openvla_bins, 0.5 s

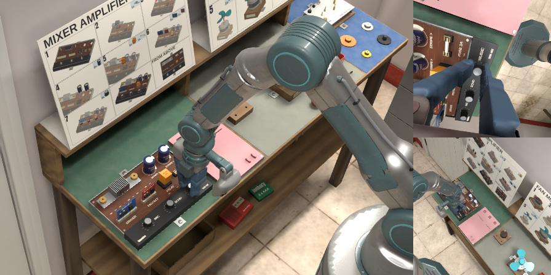R -32 128 1704, -7 64 77, 72 56 -40, 18. Base. Camera 1429, 8 -63 -77

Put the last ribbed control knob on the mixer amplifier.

128 121 121 128 128 128 1 128 128 128
